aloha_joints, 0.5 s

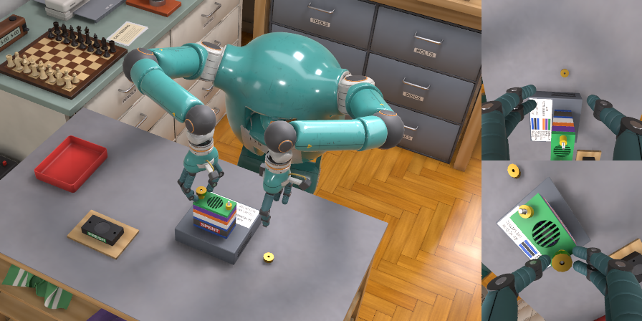R joints 141 50 -91 80 117 -92 99, 547 -72 165, 0 0 -100, 75 -66 0, 30, tips 0 -24 145, 12 23 147, -12 24 146. L joints 135 55 -80 76 109 -102 -135, 565 126 188, 0 1 -100, 99 -14 0, 71, tips 0 45 146, 12 -44 147, -12 -44 146. Torso joints 370. Base. Camera 1637 357 1366, -70 -21 -68, -32 95 3
[2.359, 0.953, -1.397, 1.330, 1.911, -1.780, -2.354, 0.57, 0.000, 0.045, 0.146, 0.012, -0.044, 0.147, -0.012, -0.044, 0.146, 2.465, 0.874, -1.594, 1.390, 2.037, -1.612, 1.733, 0.24, 0.000, -0.024, 0.145, 0.012, 0.023, 0.147, -0.012, 0.024, 0.146, 0.370, 0.000, 0.000, 0.000]

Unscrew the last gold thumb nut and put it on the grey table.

[2.360, 0.952, -1.397, 1.329, 1.911, -1.781, -2.354, 0.57, 0.000, 0.045, 0.146, 0.012, -0.044, 0.147, -0.012, -0.044, 0.147, 2.569, 0.865, -1.762, 1.394, 2.137, -1.526, 2.755, 0.10, 0.000, -0.014, 0.145, 0.012, 0.018, 0.147, -0.012, 0.013, 0.146, 0.369, 0.000, 0.000, 0.000]
